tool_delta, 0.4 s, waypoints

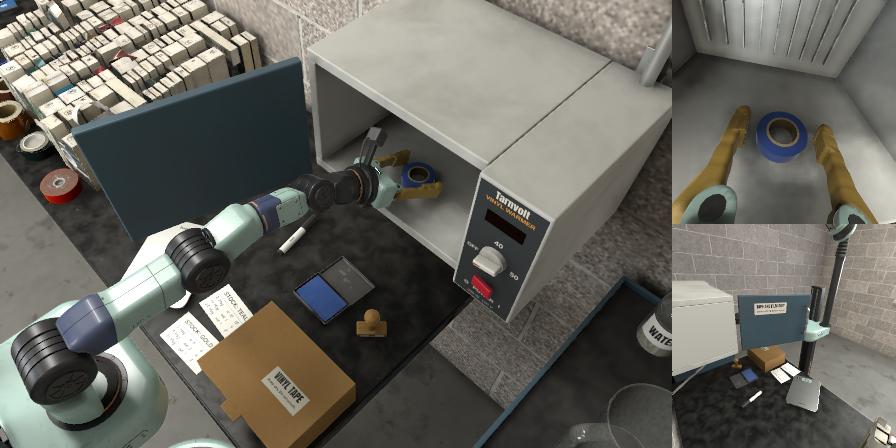R 119 733 663, 79 37 49, 53 0 -85, 78. Camera 1795, -3 80 60, 100 3 0

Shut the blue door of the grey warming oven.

R503500491501496499500
